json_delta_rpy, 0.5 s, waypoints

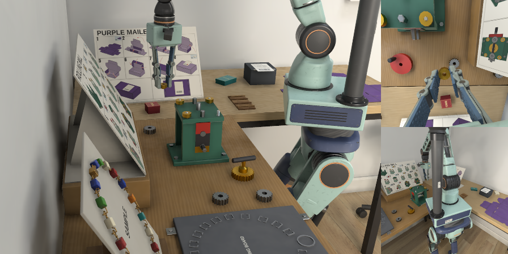R 488 59 190, 2 0 -100, 81 59 1, 24. Base. Camera 193 1386 633, 14 -90 -41, -99 -16 3

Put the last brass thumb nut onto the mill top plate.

{"arm": {"position": {"x": -106.7, "y": 88.3, "z": 33.6}, "rotation": {"roll": 0.1, "pitch": 0.6, "yaw": 31.1}, "grip": 0.01}}
